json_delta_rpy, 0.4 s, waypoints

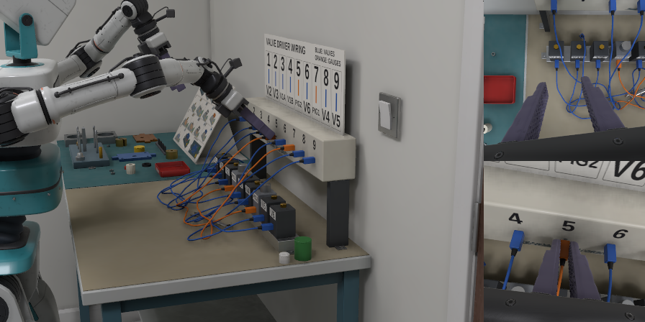R 687 88 219, 72 6 -69, 9 -100 1, 13. L 466 324 325, 44 4 -90, 22 -97 7, 50. Base. Camera 264 -1794 626, 18 95 -24, 98 -19 -2

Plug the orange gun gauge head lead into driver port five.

{"right": {"position": {"x": 13.2, "y": 0.9, "z": 0.0}, "rotation": {"roll": 0.1, "pitch": -0.7, "yaw": 0.1}, "grip": 0.00}, "left": {"position": {"x": 1.5, "y": 0.5, "z": -1.0}, "rotation": {"roll": -0.1, "pitch": 0.1, "yaw": 0.0}}, "base": {"forward": 0.1, "left": 0.0, "turn_left": 0.0}}
